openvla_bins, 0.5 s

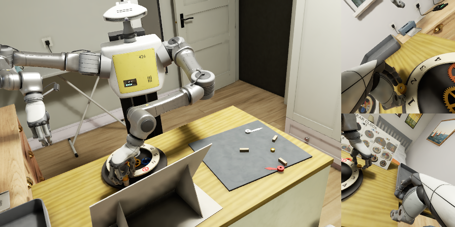R -471 97 1097, 12 87 48, 25 44 -86, 38, tips 14 23 134, 26 78 135, 7 78 136, -11 43 71. L -172 241 1077, 13 88 46, 85 -34 41, 33, tips 15 -26 134, 26 -75 135, 7 -76 136, -11 -43 72. Base. Camera 762, -11 -87 -48

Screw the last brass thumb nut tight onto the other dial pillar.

128 128 128 128 128 128 94 128 128 128 128 128 128 128 128 128 128 128 128 128 129 127 128 128 128 53 129 123 128 128 133 128 128 134 128 128 128 128 128 128 128
